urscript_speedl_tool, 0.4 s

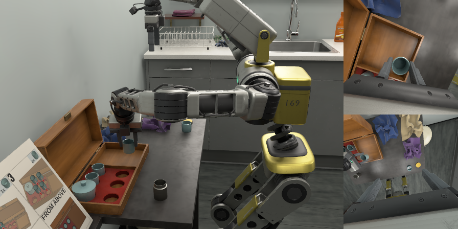R -76 272 1391, 0 100 0, 13 0 99, 110. L -173 579 1138, -1 95 31, 100 0 1, 43. Base. Camera 1452, -1 38 92, 100 3 0

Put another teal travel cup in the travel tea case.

speedl(in_tool([0.000, 0.000, 0.000, 0.00, 0.00, 0.00]), a=5) # right
rq_move(0) # right
speedl(in_tool([-0.172, -0.015, -0.046, -0.09, 0.01, 0.26]), a=5) # left
rq_move(167) # left
set_base([0.000, 0.000, 0.000])
